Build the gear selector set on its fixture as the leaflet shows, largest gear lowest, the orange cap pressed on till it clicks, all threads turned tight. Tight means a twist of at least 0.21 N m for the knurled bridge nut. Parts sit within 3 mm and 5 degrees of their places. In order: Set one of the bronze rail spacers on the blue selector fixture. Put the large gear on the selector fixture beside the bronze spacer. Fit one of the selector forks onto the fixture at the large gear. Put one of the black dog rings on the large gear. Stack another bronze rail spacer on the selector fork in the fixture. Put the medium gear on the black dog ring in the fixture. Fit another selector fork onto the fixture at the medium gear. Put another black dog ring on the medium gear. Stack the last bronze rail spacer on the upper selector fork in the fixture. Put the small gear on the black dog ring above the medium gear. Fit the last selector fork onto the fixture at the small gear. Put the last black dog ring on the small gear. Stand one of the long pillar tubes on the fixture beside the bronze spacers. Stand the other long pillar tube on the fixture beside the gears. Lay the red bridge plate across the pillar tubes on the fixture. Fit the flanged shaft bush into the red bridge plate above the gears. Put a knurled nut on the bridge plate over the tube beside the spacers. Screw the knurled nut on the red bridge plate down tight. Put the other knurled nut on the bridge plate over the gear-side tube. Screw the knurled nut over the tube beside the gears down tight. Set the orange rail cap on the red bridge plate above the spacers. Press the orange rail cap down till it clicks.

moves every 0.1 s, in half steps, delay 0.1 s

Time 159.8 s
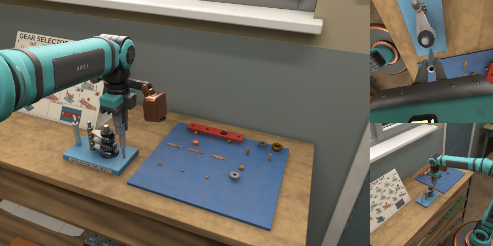C532 R459629441500600500537500593017

R500540498
R500532498
R500520498
hold
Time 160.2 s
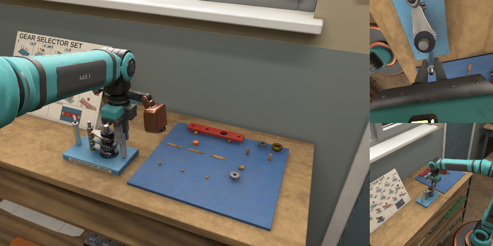C532 R459637441501600500537500593017

hold
hold
R500498498500500500510
R502496500500500500507
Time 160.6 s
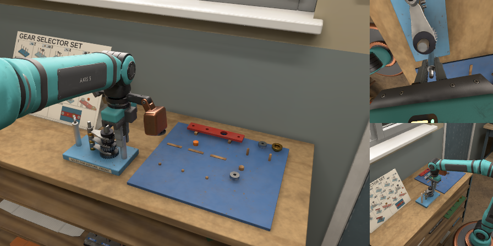C532 R459638441501600500537500593017

R502484500
R502466500
R500434498
R500408498
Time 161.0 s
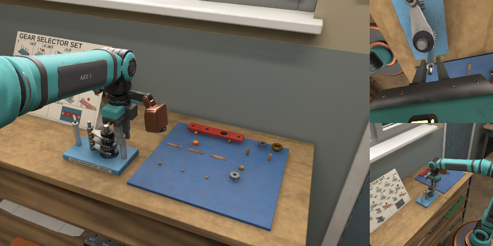C532 R460635441501600500538500593024

R508400502
R518414509
R547454525
R574490540500500500525
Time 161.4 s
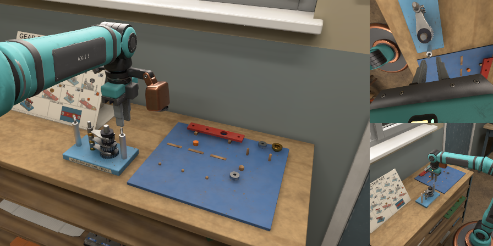C532 R462619442501600500537500593024

R604520554
R618534561
R626540563
R628544564
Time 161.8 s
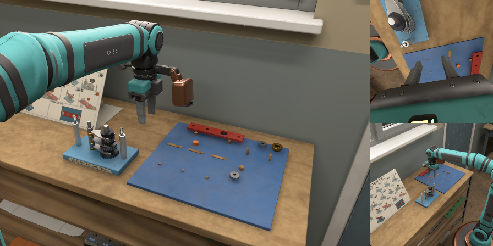C532 R479622452500600500537500593049

R628542564
R628544566
R628542566500502498500
R626542565
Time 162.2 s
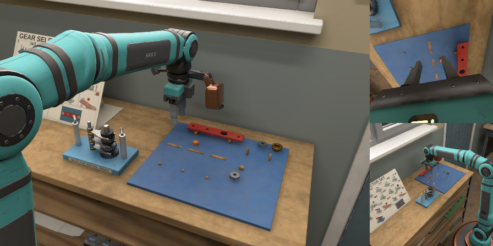C532 R502630464500600500537500593049

R622540564
R617540561
R598538552
R576536540
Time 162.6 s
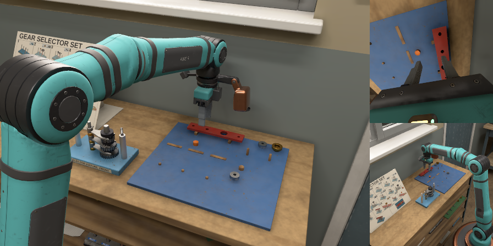C532 R524638475500600500538500592049

R545532524
R522526510
R504516501
hold
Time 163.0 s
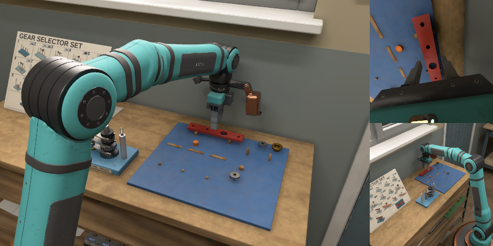C532 R532644479500600500538500592049

hold
R498496500
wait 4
R496496499
hold
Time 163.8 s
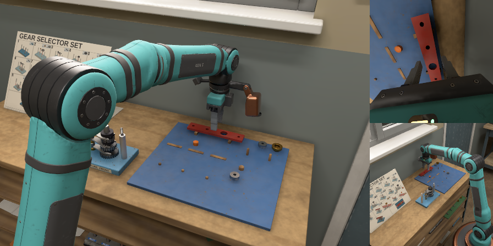C532 R532644479501600500538500592049

hold
hold
R499508496500502502500
R497518495
R497532495
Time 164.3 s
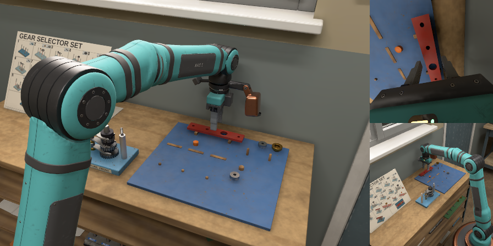C532 R532645479501600500538500592049

R495538497
R497534497
R499522498
R499508498
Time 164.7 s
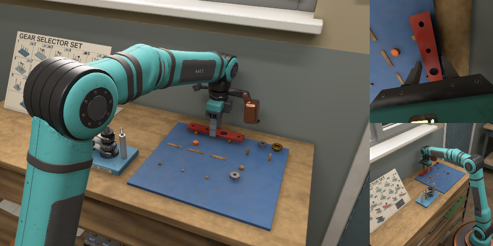C532 R531651479500600500539500592049

hold
hold
R498498500500500500475
hold
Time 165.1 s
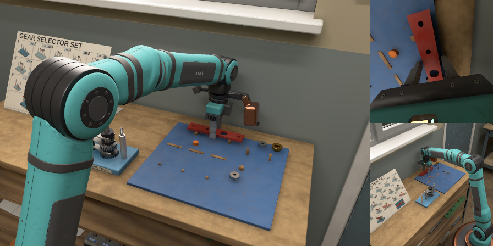C532 R532653479500600500539500592049

hold
hold
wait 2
R499480498
R495462497
